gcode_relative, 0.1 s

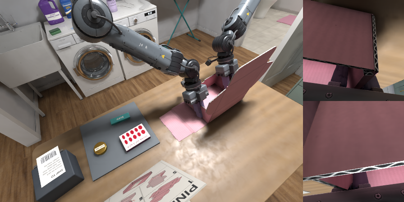R 421 -84 881, 53 2 -85, -3 100 0, 7. L 380 132 892, 50 1 -87, -6 100 -2, 22. Base. Camera 658 -411 1418, -60 26 -76, 49 87 -9

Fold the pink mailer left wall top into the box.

T1 G91 G1 X0.0 Y0.0 Z0.0 A0.0 B0.0 C0.0 S0.0
T2 G91 G1 X0.0 Y0.0 Z0.0 A0.0 B0.0 C0.0 S0.0
